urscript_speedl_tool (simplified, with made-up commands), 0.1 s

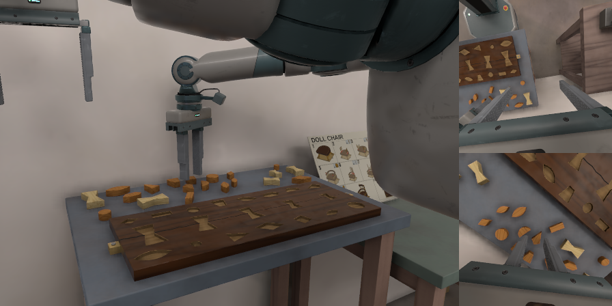R -99 265 885, 1 100 0, -54 0 -84, 43. L -322 49 626, 0 100 0, -90 0 -44, 128. Base. Camera 318, 0 23 97, 100 0 0

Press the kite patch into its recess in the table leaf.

right: speedl(in_tool([0.000, 0.000, 0.000, 0.00, 0.00, 0.00]), a=5)
right: rq_move(169)
left: speedl(in_tool([0.000, 0.000, 0.000, 0.00, 0.00, 0.00]), a=5)
left: rq_move(0)
set_base([0.000, 0.000, 0.00])
